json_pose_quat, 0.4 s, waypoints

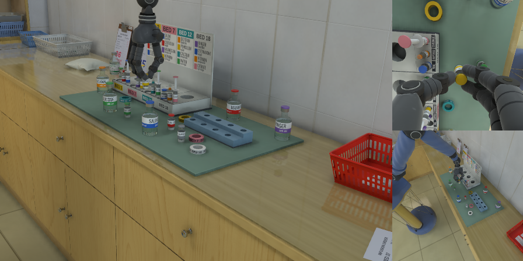R 411 -728 165, -1 1 -100, -75 67 1, 8, tips 0 -14 176, 15 16 178, -15 17 178. Base. Camera -1157 -1157 544, 93 14 -34, 17 -99 4
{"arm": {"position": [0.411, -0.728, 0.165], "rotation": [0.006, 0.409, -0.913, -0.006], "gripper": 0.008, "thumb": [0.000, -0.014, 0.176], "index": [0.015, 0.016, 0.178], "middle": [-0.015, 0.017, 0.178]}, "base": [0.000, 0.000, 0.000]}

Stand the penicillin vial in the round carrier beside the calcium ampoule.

{"arm": {"position": [0.541, -0.681, 0.139], "rotation": [0.004, 0.410, -0.912, -0.013], "gripper": 0.000, "thumb": [0.000, -0.005, 0.173], "index": [0.015, 0.009, 0.175], "middle": [-0.015, 0.012, 0.176]}}
